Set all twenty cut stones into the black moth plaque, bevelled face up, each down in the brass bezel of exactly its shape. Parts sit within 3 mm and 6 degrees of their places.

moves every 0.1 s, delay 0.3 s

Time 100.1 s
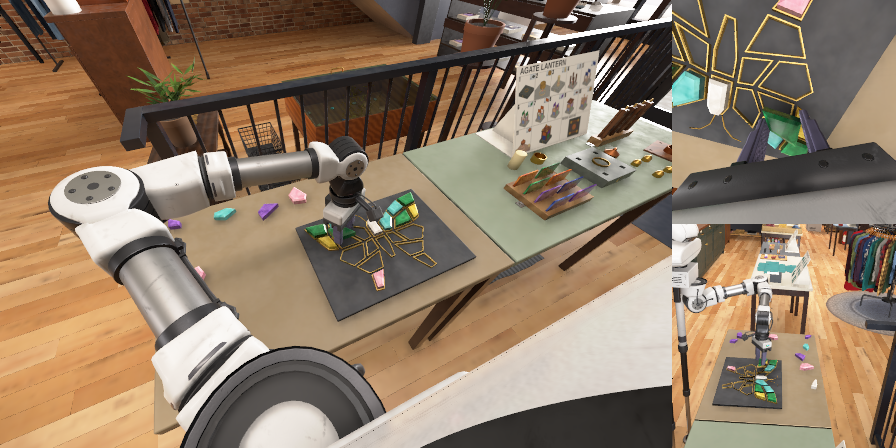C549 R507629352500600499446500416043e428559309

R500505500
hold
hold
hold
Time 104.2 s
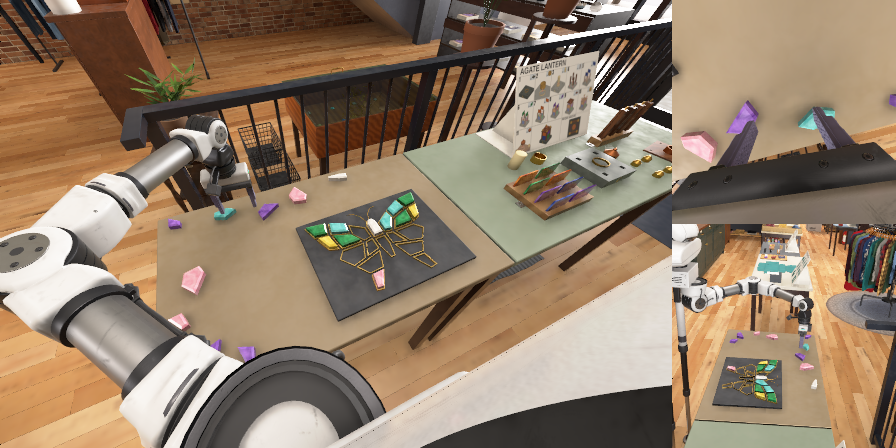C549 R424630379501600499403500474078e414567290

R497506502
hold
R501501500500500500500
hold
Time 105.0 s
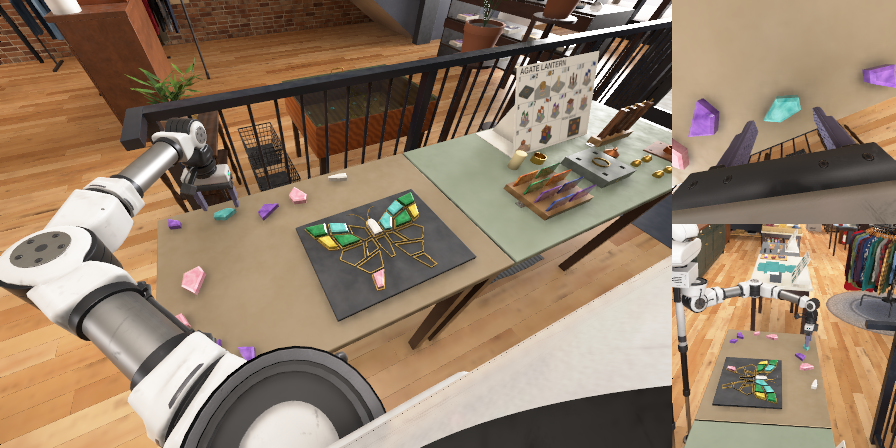C549 R415633382500600500402500482078e414569292

R502511499
R500506500
hold
hold
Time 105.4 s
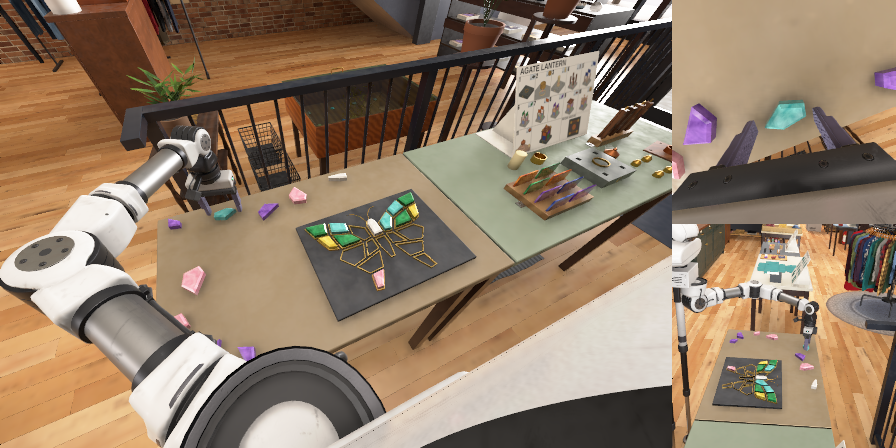C549 R416638381500600500402500482078e414572291

R500500500500499500469
hold
R500500500500500500500
hold
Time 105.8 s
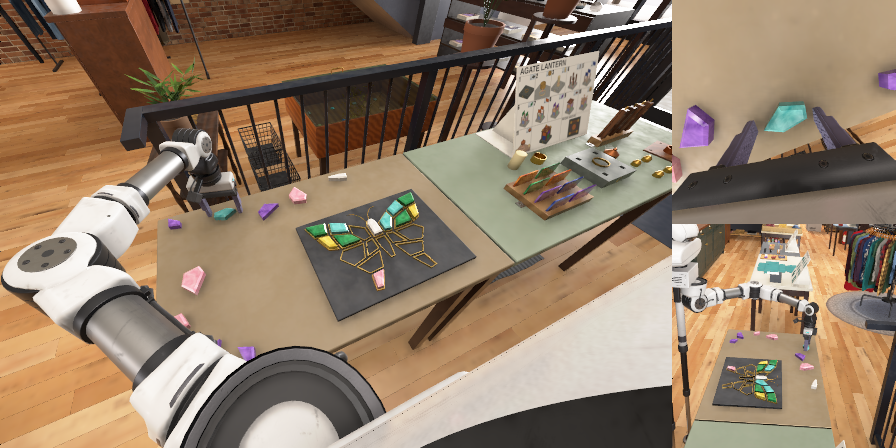C549 R416639381500600500402500482078e414572291

hold
hold
hold
hold
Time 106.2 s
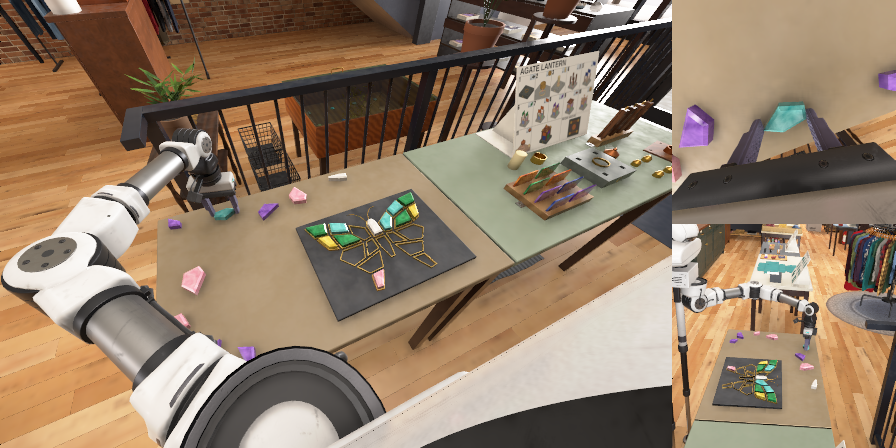C549 R416639381500600500402500482059e414572291

R500492500
R502483500500499500500
R508477498500495500500
R518478496500490500500
R534483493500480500500
R550489490500471500500
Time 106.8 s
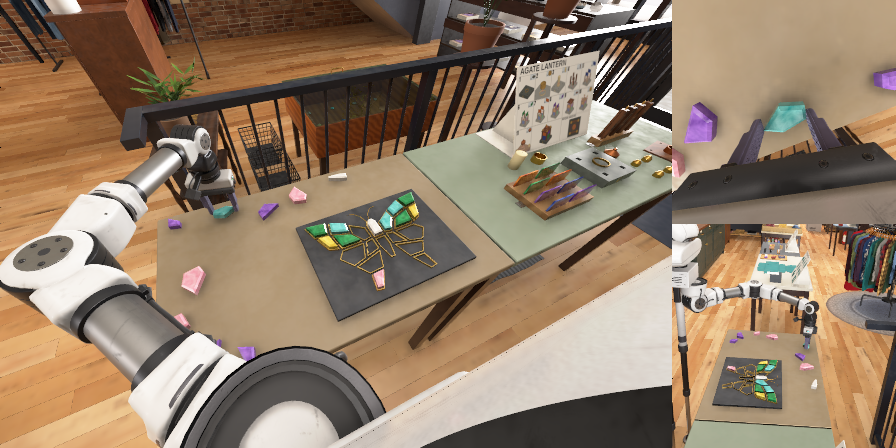C549 R417634381500600500402500480059e414569291

R558495488500467500500
R561498488499465499500
R562500488499464499500
R562500488500464500500
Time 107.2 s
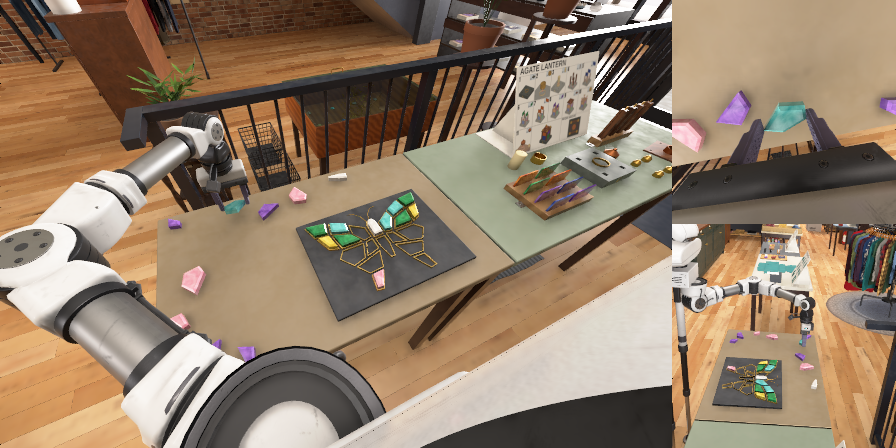C549 R433628378499600501414500449059e414564290

R562500487500464500500
R561500487500464499500
R561500487500464499500
R561499487500464500500
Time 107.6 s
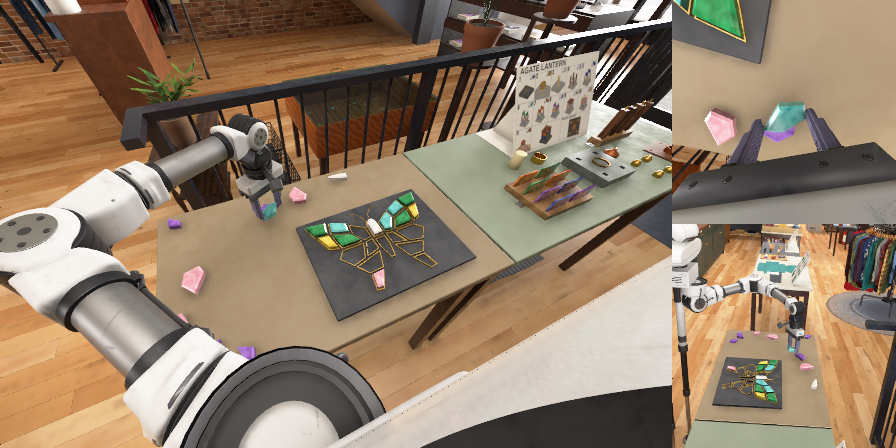C549 R459628372499600500451500413059e417560295

R561500487500464500500
R561500488500464499500e524496527
R560501488500465499500
R555502488500468500500
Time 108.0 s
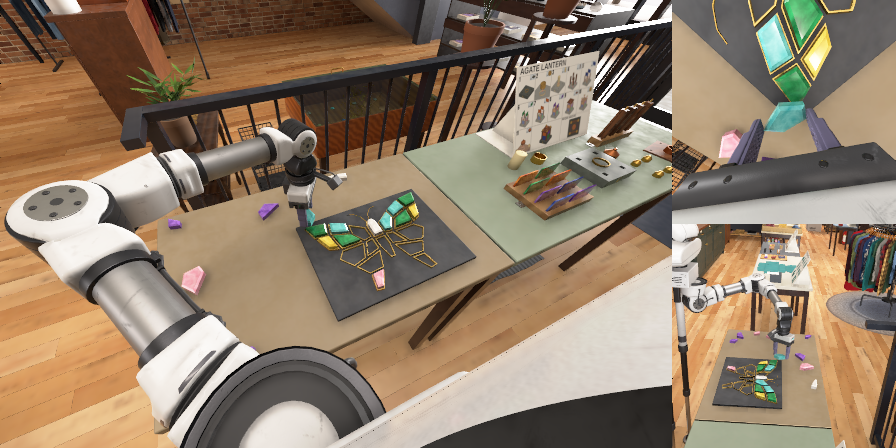C549 R486627367499600500502500400059e425556304

R541502491500476500500
R525502495500484500500
R511504498500492499500
R504507499
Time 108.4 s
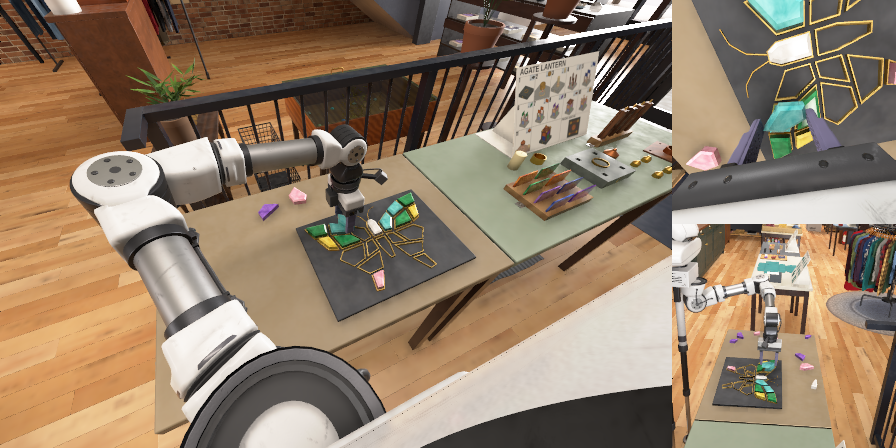C549 R510629362500600500548500412059e436555315

R500507500
R500505500
hold
hold
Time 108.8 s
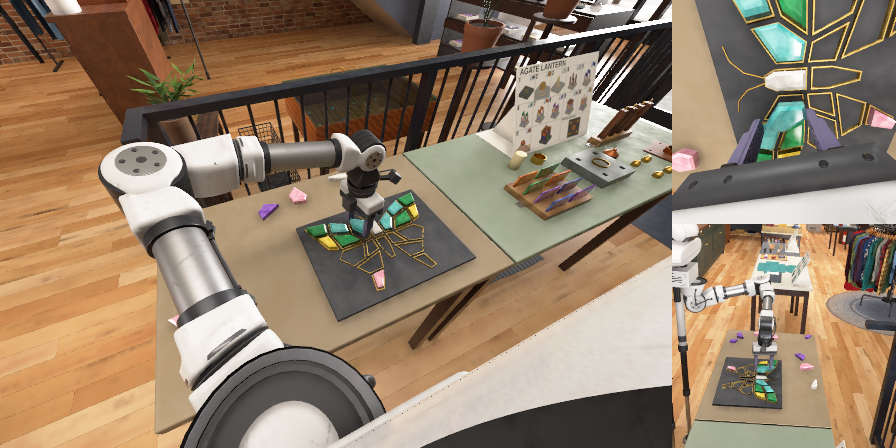C549 R514631361500600500557500418059e438556317

hold
R500505500
R501509500
R501511500
R500510500
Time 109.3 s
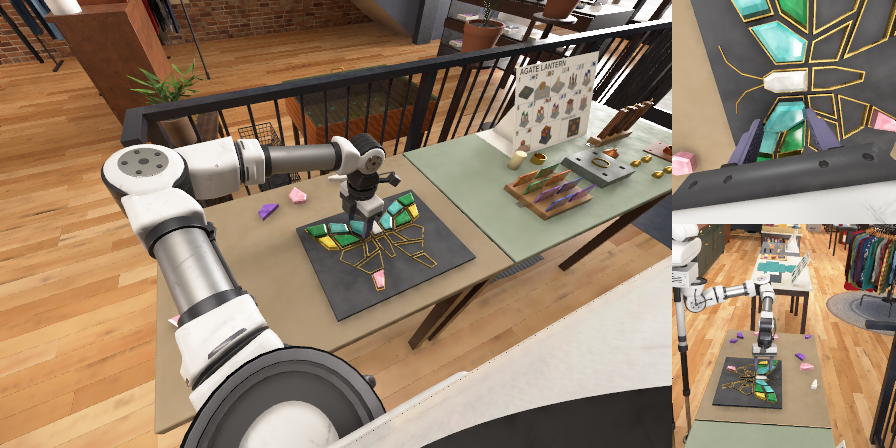C549 R514632361500600500557500418059e438557317

R500507500
hold
hold
R500502500500500500510
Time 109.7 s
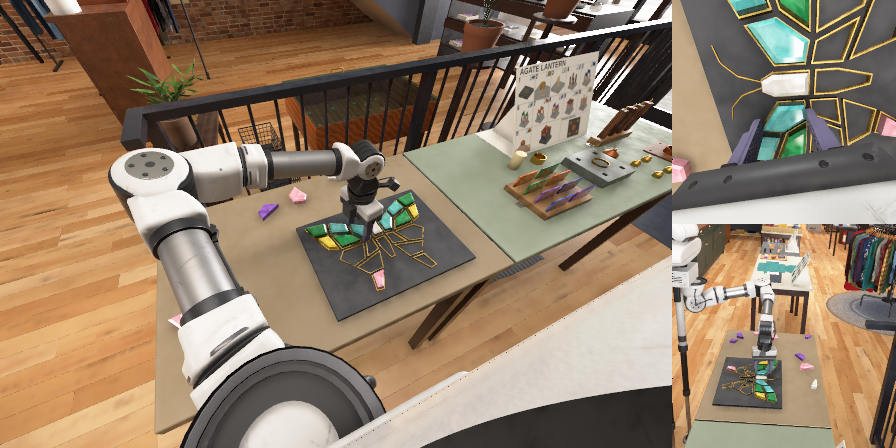C549 R515636361500600500556500417059e438559317

R500502500500500500506
hold
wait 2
R500501500
hold
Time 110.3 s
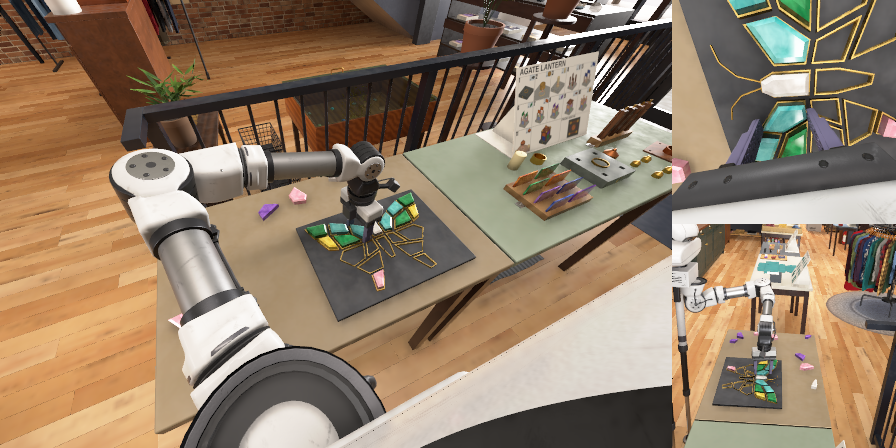C549 R515636361500600500556500417065e438559317

hold
R500491500
R499483500
R491484501500501500500
R481491501500503500480
R462494503499507500500
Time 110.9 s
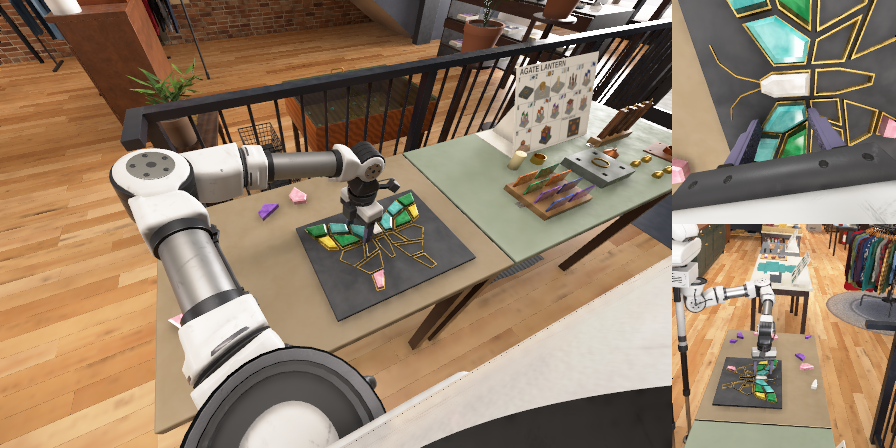C549 R515634361500600500556500417065e438557317

R446493504499511500500
R437495505500512500500
R435498505500512500500
R434500505500512500500
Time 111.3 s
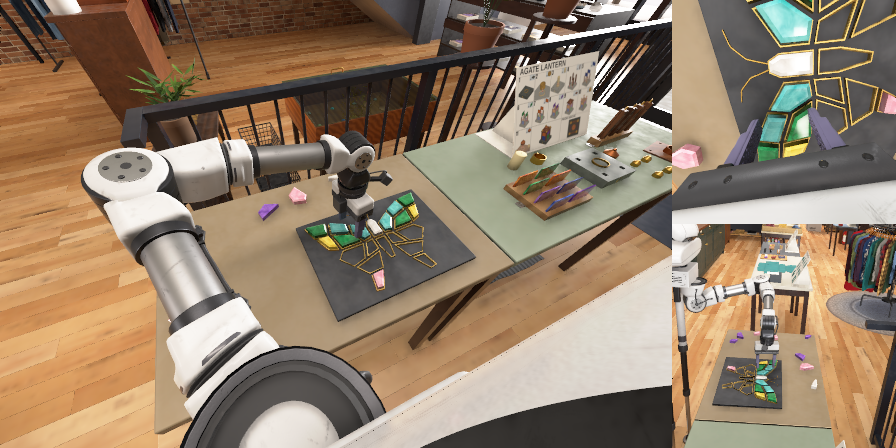C549 R503630362500600500550500414056e429555308

R434501505500513500500
R434501504500513500500
R434500504500512500500
R434500505500512501500
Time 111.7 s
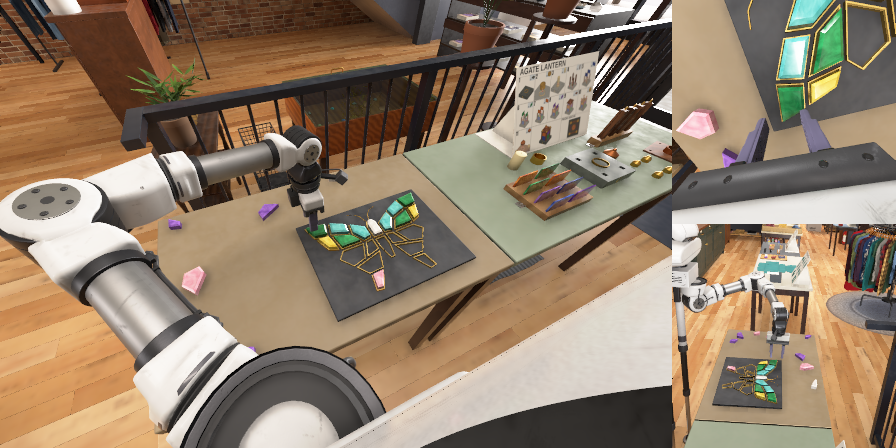C549 R475629364500600500534500406045e417557293

R434500505500513501500
R434500505500513500500
R433500505500513500500
R433500505500513501500
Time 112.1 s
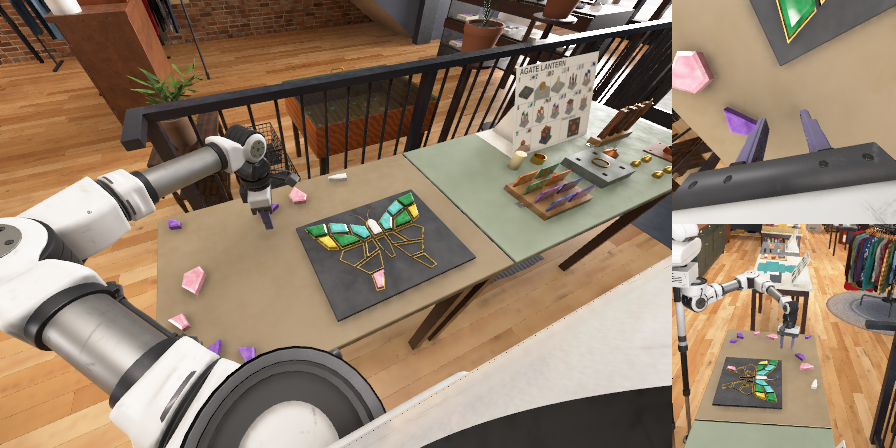C549 R447629366500600500516500401045e411560283

R434501505500513501500
R435501505501512501500
R434502505501512501500
R435503505500512501500
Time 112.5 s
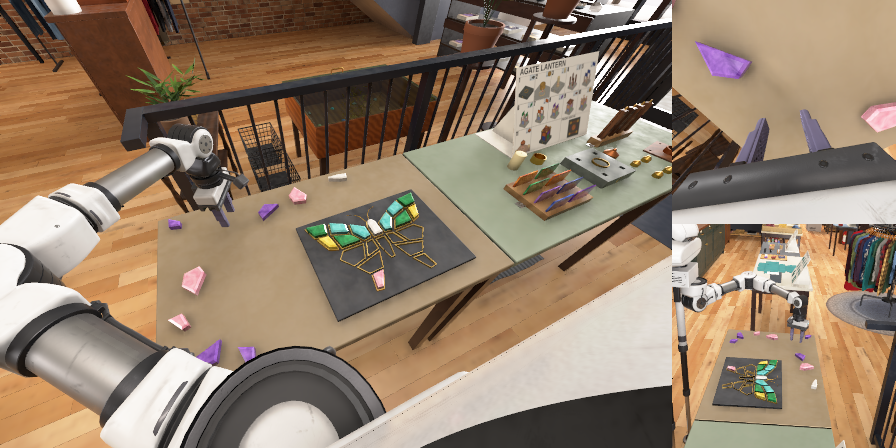C549 R418629368501600499497500400045e409563279

R440505505500512501500
R456506504500509501500
R473506503500506501500
R488506502
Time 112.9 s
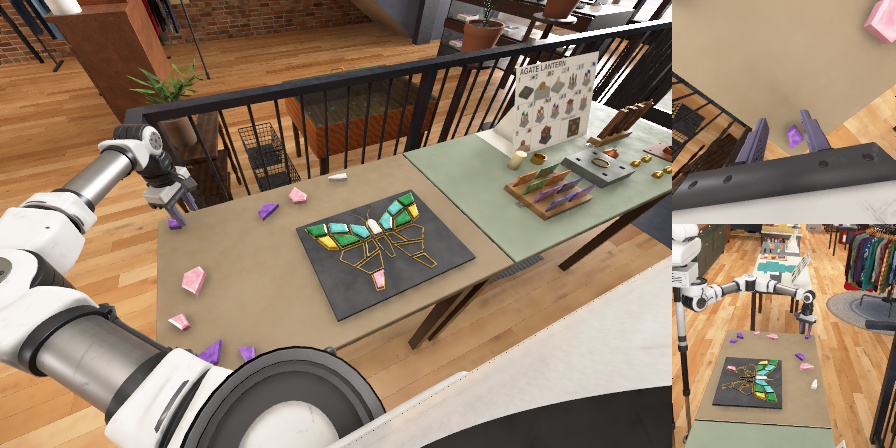C549 R390630369501600500479500402045e410567283

R496505501
R500503501
hold
hold
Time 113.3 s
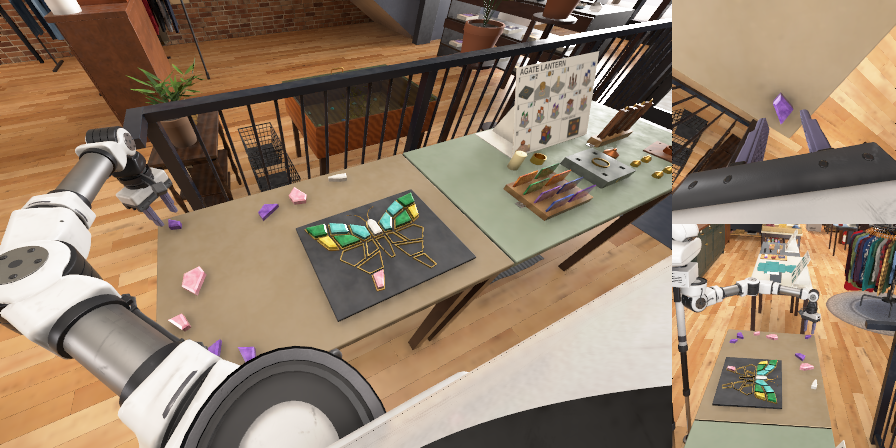C549 R380633370500600500472500404045e411569286

R500500500
R500500499
R503501497500496500500
R506503496500492500500
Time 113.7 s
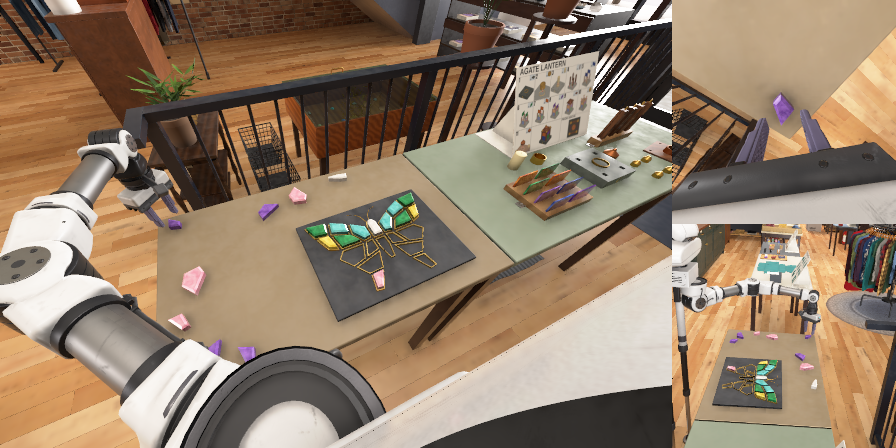C549 R380633370500600500472500404045e411570286

R505507497500494500500
R502511499
R501512500
R500511500
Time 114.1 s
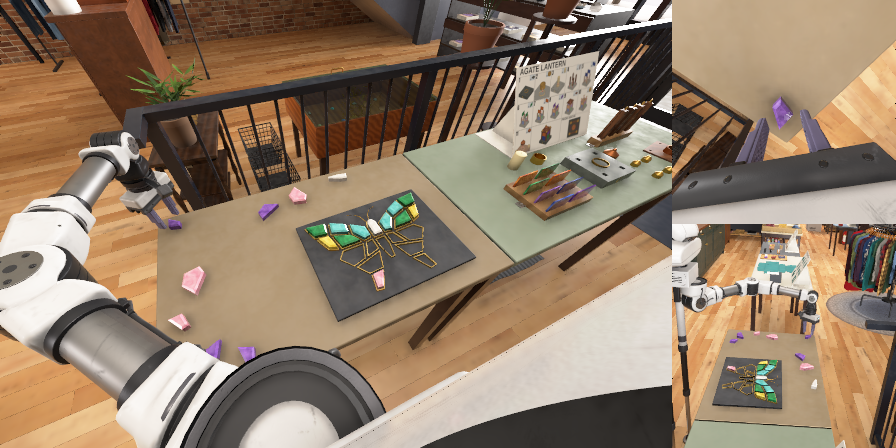C549 R382635369500600500479500402045e410570284

R500507500
hold
hold
R500499500500500500469
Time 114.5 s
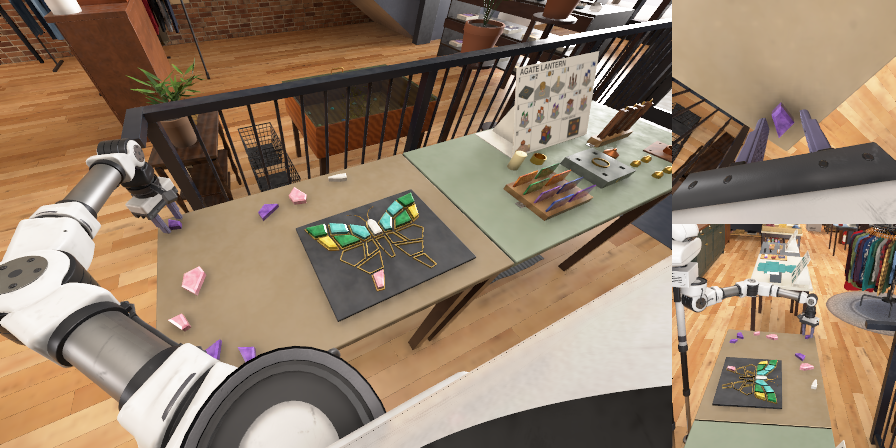C549 R382639369500600500479500402045e410572284

hold
hold
hold
hold
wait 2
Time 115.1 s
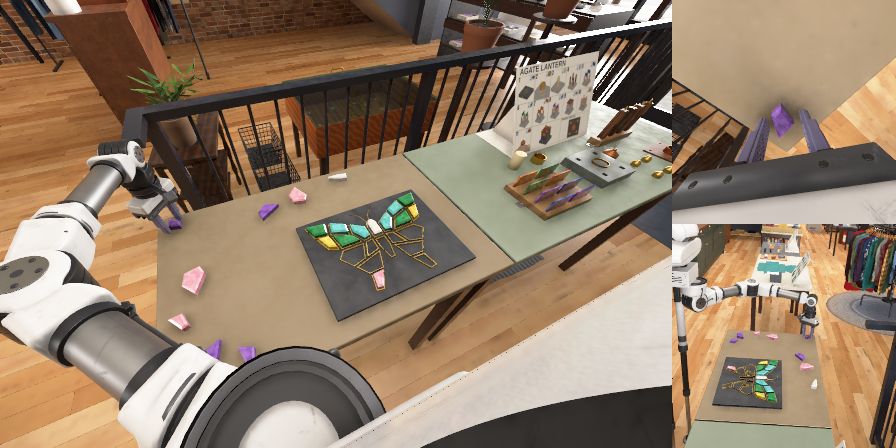C549 R382639369500600500479500402029e410572284

hold
R500492500
R501484500500499500500
R508478499500497500500
R519478497500493500500
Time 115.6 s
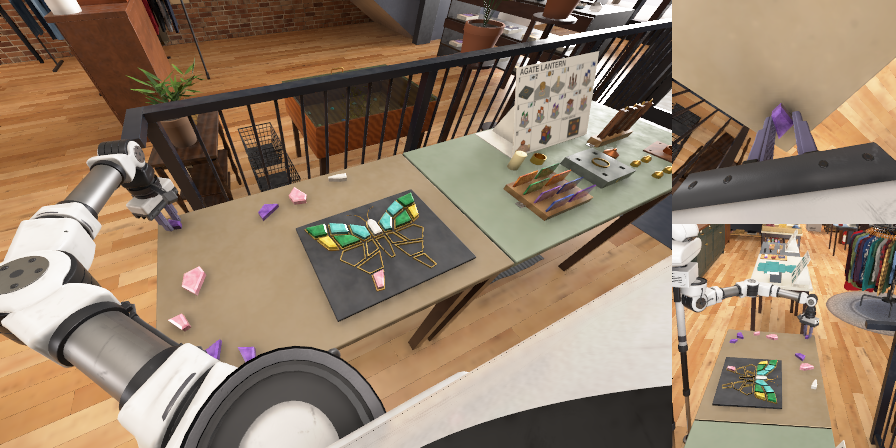C549 R382638369500600500479500402025e410571284

R536483495500487500500
R551490493500481499500
R560495491500478499500
R563498491500477499500
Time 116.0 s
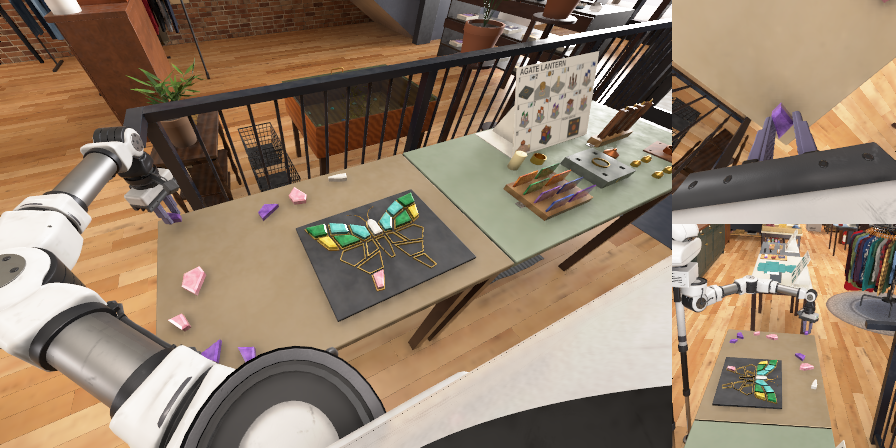C549 R390629368499600500490500401025e409566280

R564499491500477499500
R564500491500477499500
R564500491500477499500
R564500491499476499500
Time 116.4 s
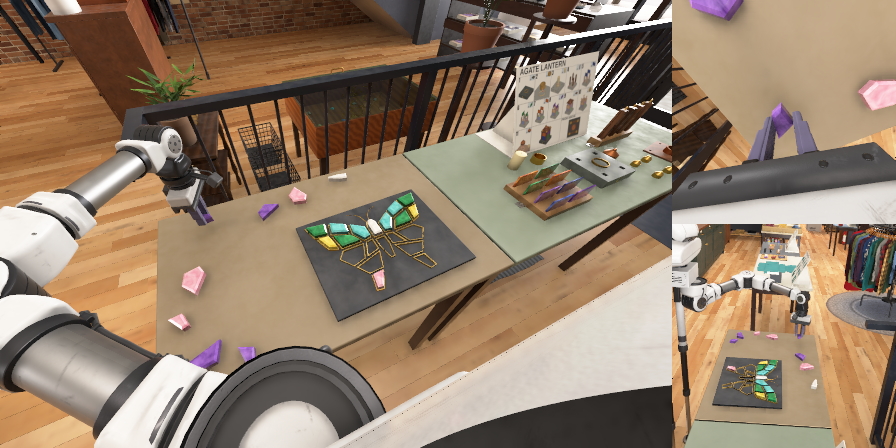C549 R416628364500600500523500403025e408561275

R564500491499476500500
R564500491500477500500
R563500491500477500500
R563499491500477499500
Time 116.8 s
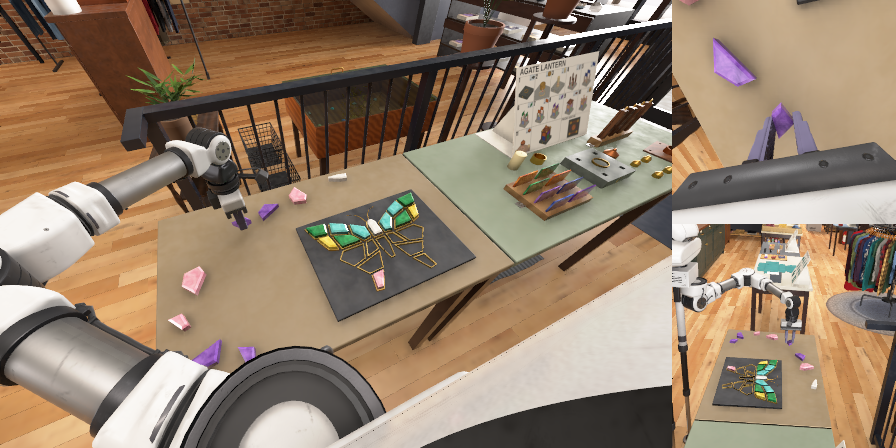C549 R443628360500600500555500416025e410556278

R563500491500477499500
R564500491500477500500
R563500491500476500500
R563500490500476500500
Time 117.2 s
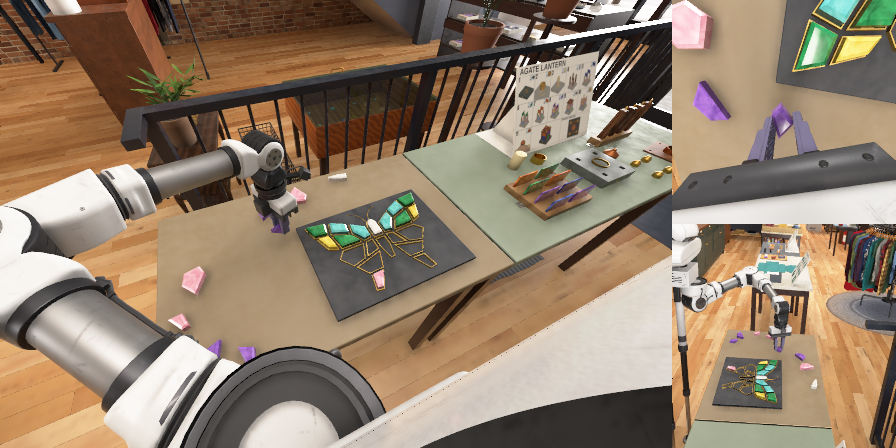C549 R470628357500600500579500439025e415552287

R563500490500477499500
R563500491500477499500
R561501491500477500500
R557502492500479500500
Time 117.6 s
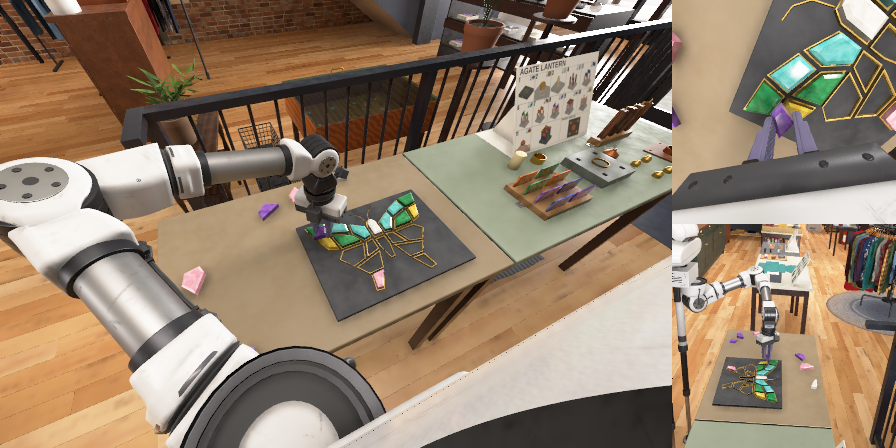C549 R497628353500600500595500469025e426548302

R542502494500484500500
R526502496500490500500e516503514
R512504498500495499500e507505507
R504507499e502505503
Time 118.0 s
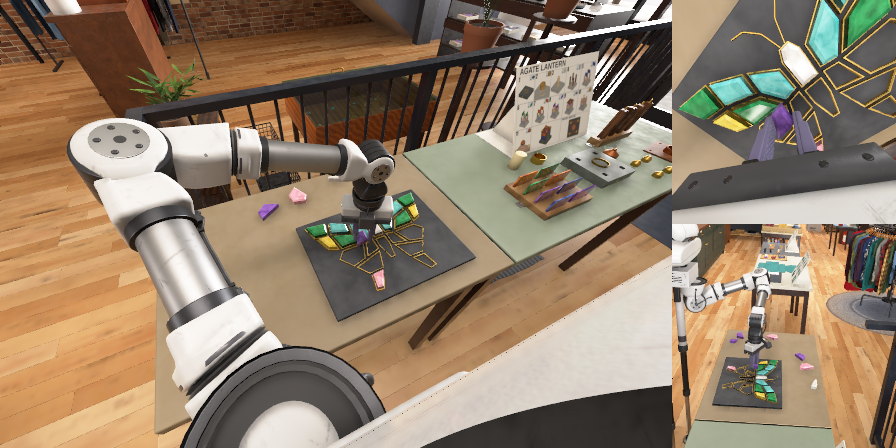C549 R520629349499600500600501498025e441546315

R500507500
R500505500
hold
hold
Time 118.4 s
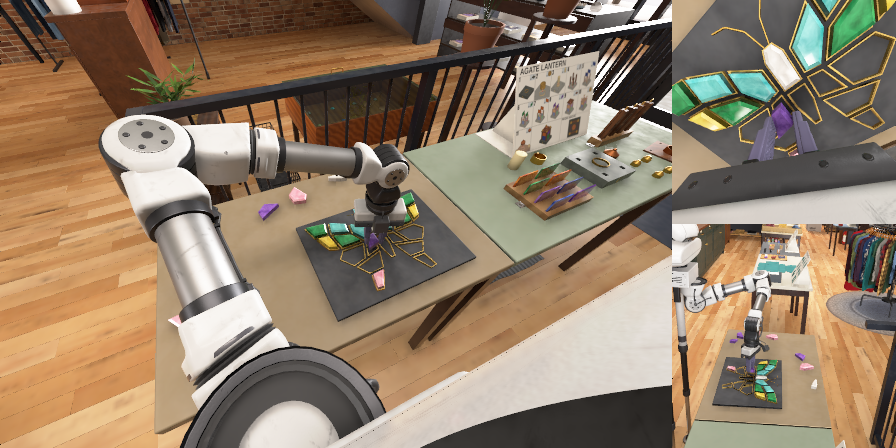C549 R524631349500600500600500503025e443547318

R499500500
hold
R500501500
R500504501
R500508501
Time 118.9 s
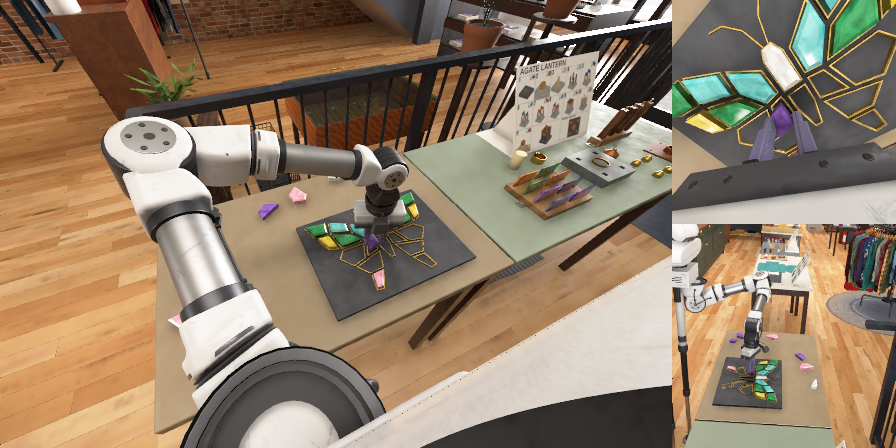C549 R524632349500600500600500503025e443548318

R500511501
R500511500
R500507500
hold
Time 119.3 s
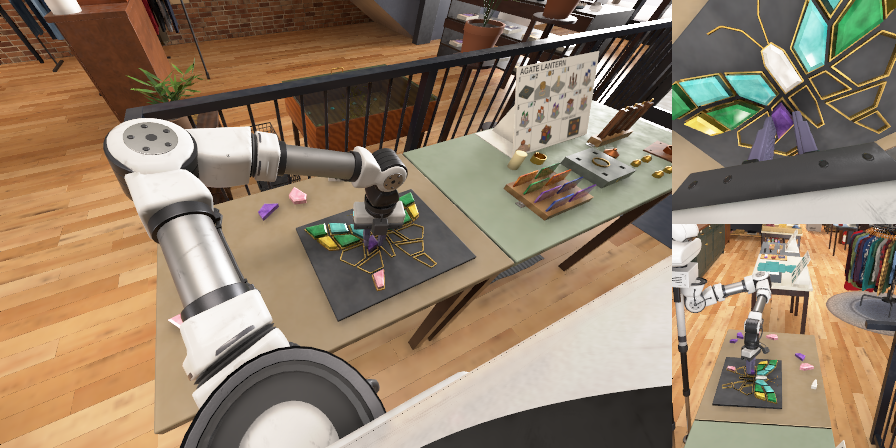C549 R524634349500600500600500503025e443549318

hold
R500503500500500501510
R499503500500500501507
hold
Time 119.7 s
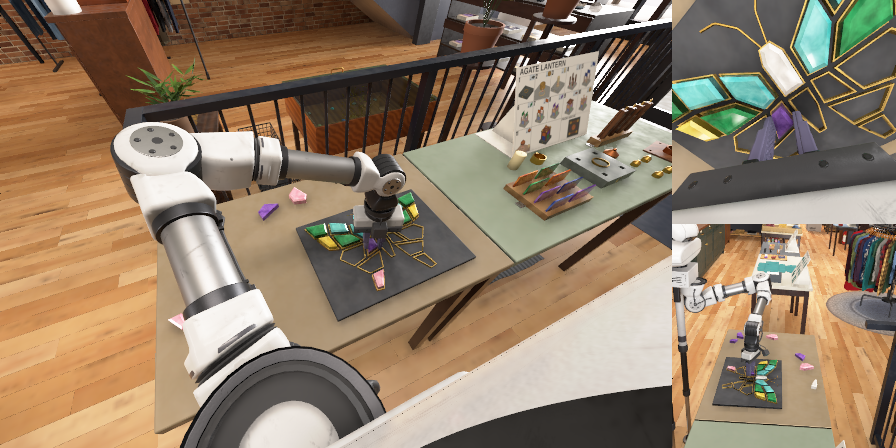C549 R524636349501600500600499503025e443550319

hold
hold
hold
hold
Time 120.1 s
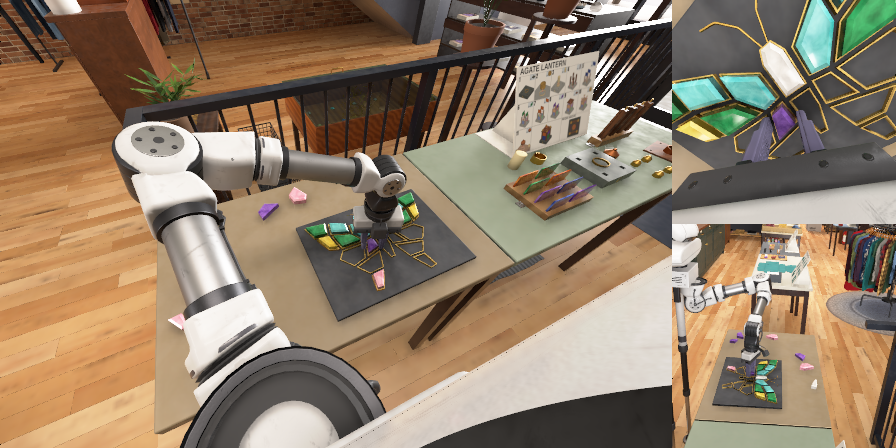C549 R523636349500600500600500503032e443550319

hold
R500491500
R499482500500501500500
R493484499500505500500
R482491496500511500540
R465494493500520500540
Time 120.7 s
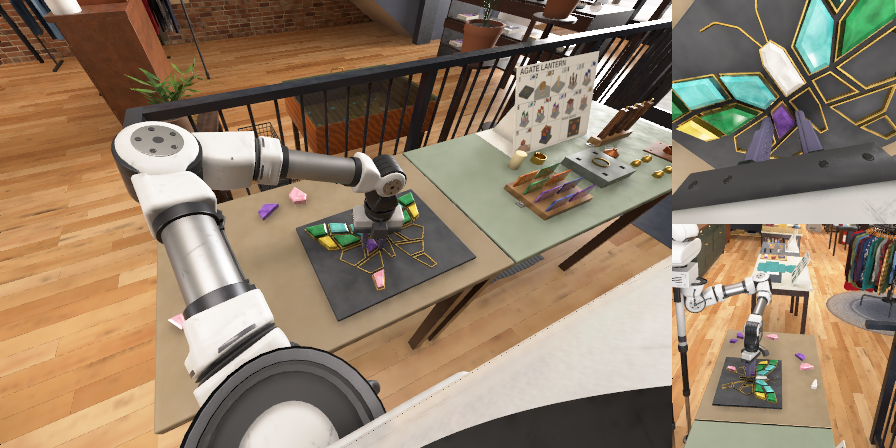C549 R523634349500600500600500503032e443548318

R449493490500529500540
R441495488500535499540
R439498488499537499540
R438500488499537500531
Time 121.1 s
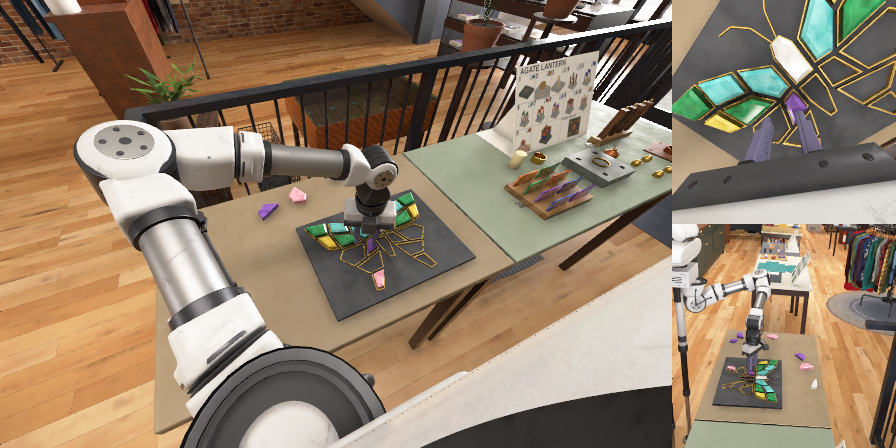C549 R513630347500600500598500481032e431547308

R438501487500537500500
R438501487500538500500
R438500488500538501500
R439500488500537500500
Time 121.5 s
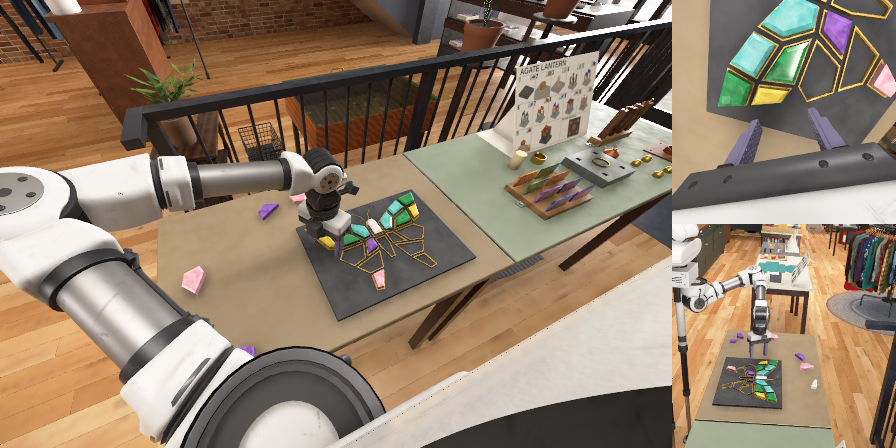C549 R486629342501600500574499433075e415550285

R439500487500537500500
R438501487500538500500
R438501488500538501500
R438501488500537501500
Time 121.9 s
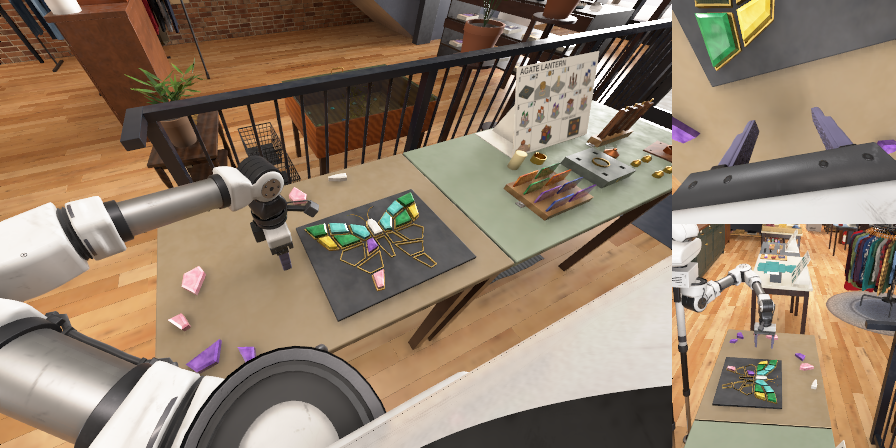C549 R460629336501600500528500404075e406554262

R439501488500537500500
R440504488500537500500
R444506489500534500500
R458507492500526501500
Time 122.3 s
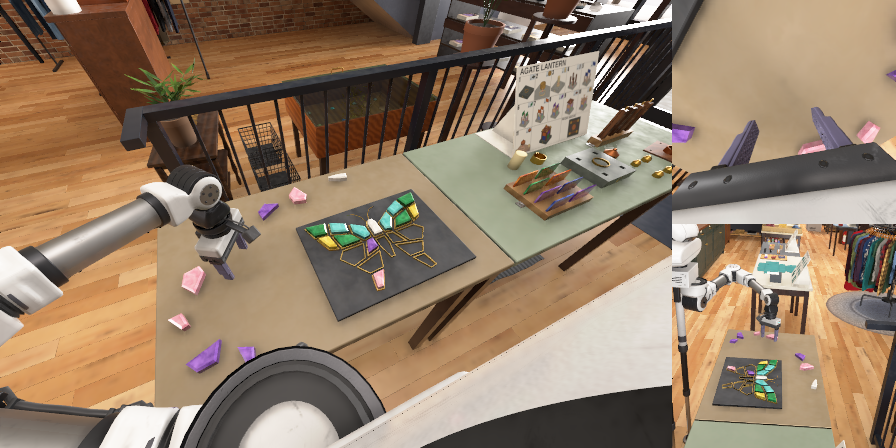C549 R433629331500600500474500403075e404558244

R473506495500516501500
R488506498500508501500
R497505499
R500503500
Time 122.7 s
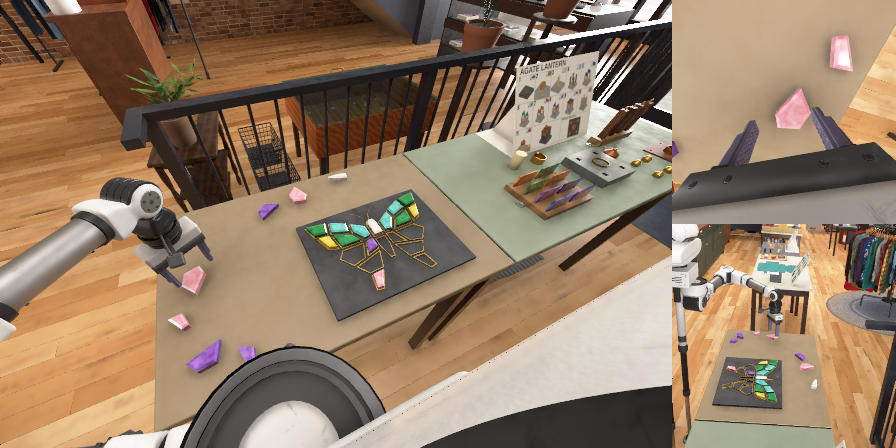C549 R413631326500600500436500424075e404562237

hold
hold
R502507500
R504513499500499500500
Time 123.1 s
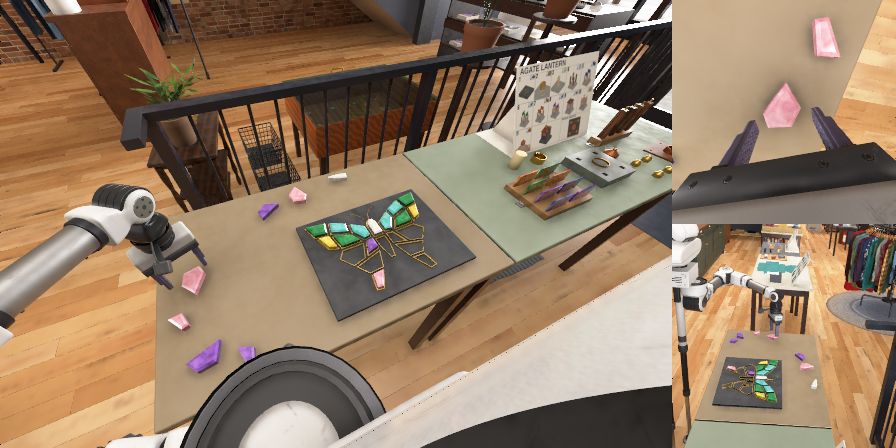C549 R411633326500600500432500426075e404563237

R503514499
R501511500
R500507500
hold
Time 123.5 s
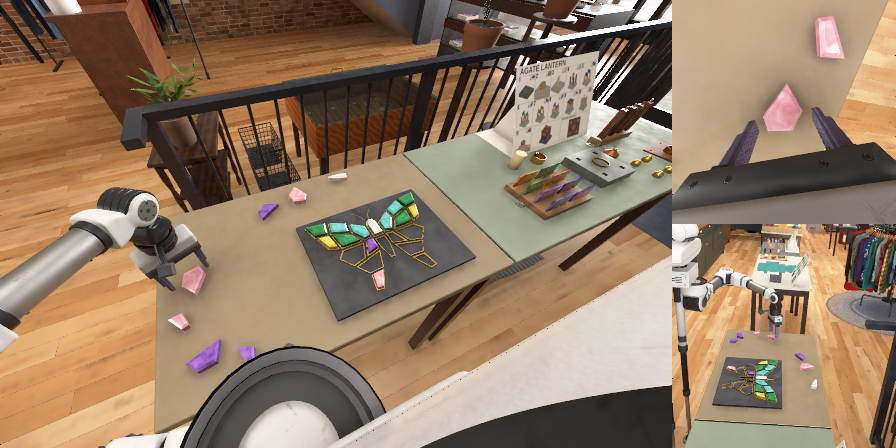C549 R412636326500600500433500426075e404565237

R500500500
R500499500500500500469
hold
R500500500
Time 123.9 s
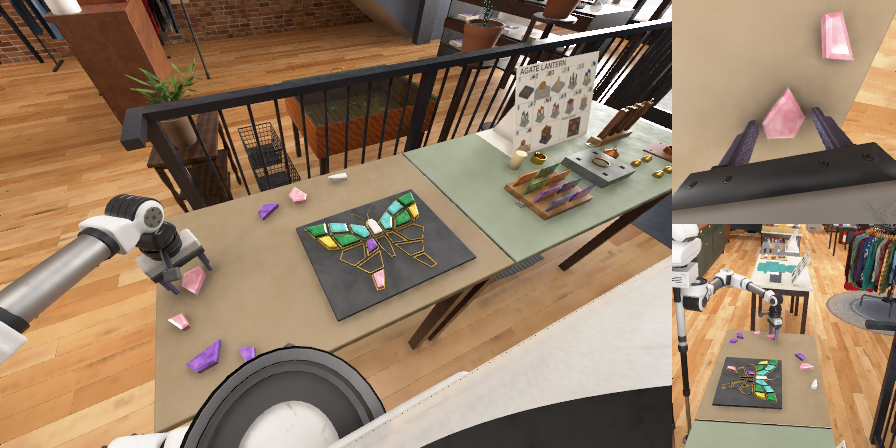C549 R412639326500600500433500426075e403566237

hold
hold
hold
hold
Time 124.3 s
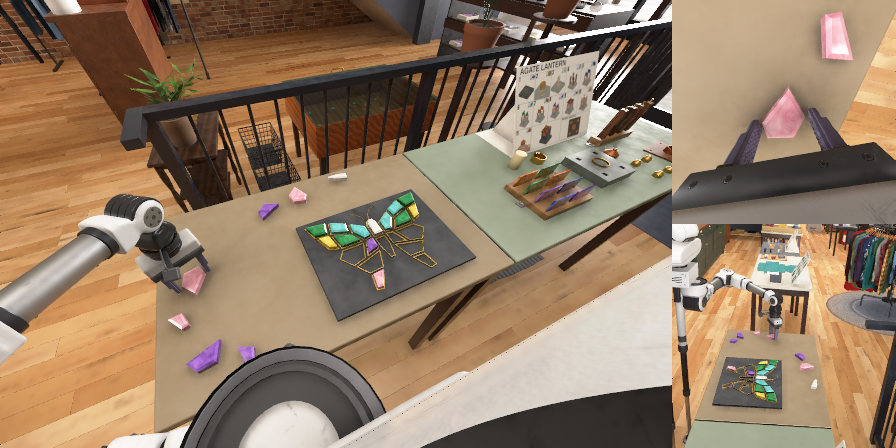C549 R412639326500600500433500426056e403566237

hold
R500492500
R501483500500499500500
R508478501500495500500
R518477503500490500500
R535482506500480500500
